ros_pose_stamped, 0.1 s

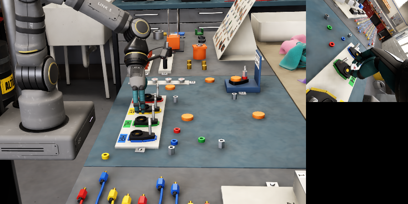R 372 -83 56, 0 0 -100, 0 -100 0, 18, tips 13 23 105, 20 53 105, 6 54 105. Base. Camera 504 -1091 469, -9 93 -37, 100 8 -4
pose: {position: {x: 0.3717, y: -0.0830, z: 0.0558}, orientation: {x: -1.000, y: 0.001, z: -0.001, w: 0.002}}
gripper: {position: 0.0177}
thumb: {thumb_x: 0.0129, thumb_y: 0.0230, thumb_z: 0.1046}
index: {index_x: 0.0200, index_y: 0.0529, index_z: 0.1053}
middle: {middle_x: 0.0056, middle_y: 0.0538, middle_z: 0.1049}
base: {forward: 0.0000, left: 0.0000, turn_left: 0.000}

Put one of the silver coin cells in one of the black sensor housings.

pose: {position: {x: 0.3721, y: -0.0821, z: 0.0487}, orientation: {x: -1.000, y: 0.001, z: -0.001, w: 0.002}}
gripper: {position: 0.0028}
thumb: {thumb_x: 0.0136, thumb_y: 0.0334, thumb_z: 0.1016}
index: {index_x: 0.0190, index_y: 0.0470, index_z: 0.1036}
middle: {middle_x: 0.0055, middle_y: 0.0490, middle_z: 0.1031}
base: {forward: 0.0000, left: 0.0001, turn_left: 0.000}
